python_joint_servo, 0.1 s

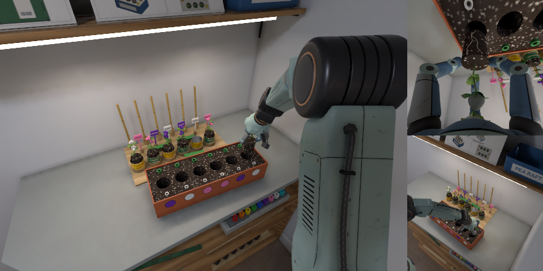R joints 34 24 102 23 26 -94, 512 -301 1050, 42 -13 -90, 69 69 23, 46, tips 0 -34 147, 29 17 146, -21 12 145. Torso joints 311. Base. Camera 44 170 1574, 68 -37 -63, -48 -88 0
arm.servo_j([0.585, 0.417, 1.785, 0.400, 0.455, -1.637])
arm.gripper.move(0.046)
arm.move_thumb(0.000, -0.034, 0.147)
arm.move_index(0.029, 0.017, 0.146)
arm.move_middle(-0.021, 0.012, 0.145)
torso.move(0.311)
base.move(0.000, 0.000, 0.000)

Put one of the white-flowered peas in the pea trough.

arm.servo_j([0.583, 0.449, 1.802, 0.441, 0.409, -1.680])
arm.gripper.move(0.031)
arm.move_thumb(0.000, -0.027, 0.145)
arm.move_index(0.024, 0.010, 0.144)
arm.move_middle(-0.022, 0.012, 0.144)
